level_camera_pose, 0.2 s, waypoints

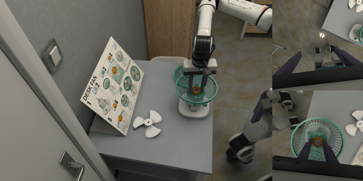R 181 786 640, 0 100 0, -100 0 6, 42. L 315 600 287, 0 100 0, -33 0 94, 128. Base. Camera 926, -9 76 64, 99 12 0
R545697410500600500400500506042 L579650322500600500467500594128 B500500500

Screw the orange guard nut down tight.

R545697410500600500413500549032
